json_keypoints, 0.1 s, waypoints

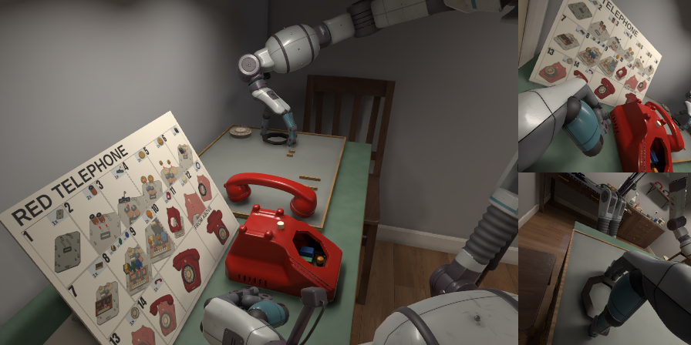R 434 -635 27, -1 1 -100, -48 88 1, 110, tips 22 -6 153, 30 123 155, 6 125 154. L 773 87 47, -52 -74 -41, -84 54 8, 0, tips 29 -53 100, 26 -59 153, 8 -54 93. Base. Camera 924 523 503, -31 -84 -44, -94 34 1
{"right": {"points": [435.6, -635.6, 147.0, 465.5, -691.6, 26.3, 403.3, -577.6, 27.8], "thumb": [21.9, -6.1, 153.4], "index": [30.1, 122.9, 154.6], "middle": [5.5, 125.4, 154.2]}, "left": {"points": [836.3, 176.3, 96.1, 765.0, 92.3, 47.4, 781.8, 81.5, 45.7], "thumb": [29.5, -53.5, 100.2], "index": [26.1, -58.9, 153.3], "middle": [8.4, -54.0, 93.3]}, "base": [0.0, 0.0, 0.000]}

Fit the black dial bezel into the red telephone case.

{"right": {"points": [435.7, -635.8, 146.5, 462.9, -687.2, 26.0, 406.3, -583.4, 26.9], "thumb": [21.8, -0.5, 153.3], "index": [29.8, 116.6, 154.7], "middle": [5.5, 119.2, 154.2]}, "left": {"points": [834.9, 176.3, 97.0, 764.6, 91.8, 47.6, 781.5, 81.1, 46.1], "thumb": [29.8, -54.1, 100.5], "index": [25.5, -60.8, 154.2], "middle": [8.3, -54.0, 93.2]}, "base": [0.3, -0.2, 0.000]}
